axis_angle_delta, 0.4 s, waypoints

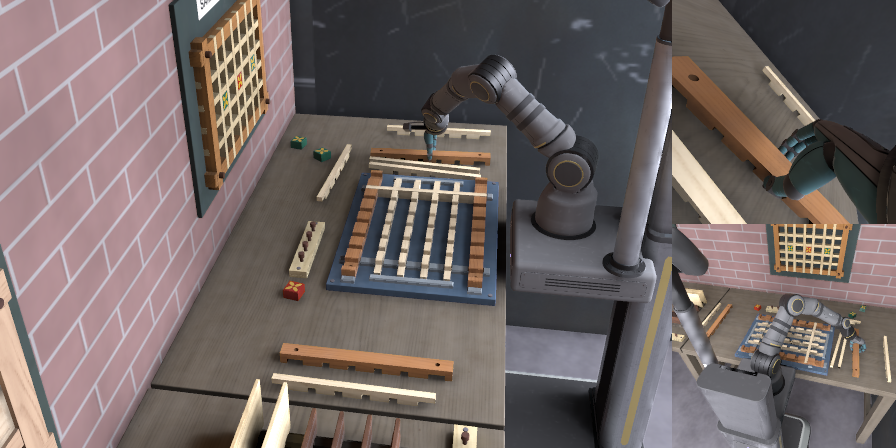R 406 -390 5, 0 0 -100, 4 -100 0, 29, tips 13 18 104, 17 60 105, 4 60 105. Base. Camera 275 1659 1072, 17 -83 -54, -98 -18 -2

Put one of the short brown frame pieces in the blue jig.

position: 0.0 0.0 0.6; rotation: 0.29 0.79 0.55 0.6; gripper: 1.3; thumb: 0.0 0.5 0.0; index: 0.0 -0.2 0.0; middle: 0.0 -0.2 0.0
base: 0.0 0.1 0.0
